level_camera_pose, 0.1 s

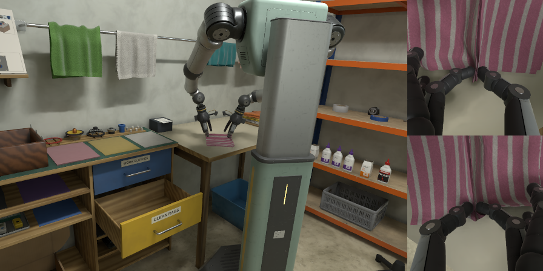R 189 484 1644, -32 95 3, 4 -2 100, 3, tips 0 -12 144, 23 78 145, 0 9 145, -23 81 144. L 52 485 1646, 29 96 1, -2 2 -100, 1, tips 0 11 143, 23 -78 145, 0 -8 144, -23 -78 145. Base. Camera 1286, 2 29 96, 100 -6 0
R547621661468595503504498600003t500500500i500500500m500500500r500500500 L513621662529596501498502400001t500500500i500500500m500500500r500500500 B500500500

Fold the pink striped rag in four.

R547618661468595504504497600000t500503499i500502500m500496498r500501500 L513618662530595502497503400000t500498499i500499500m500504499r500499500
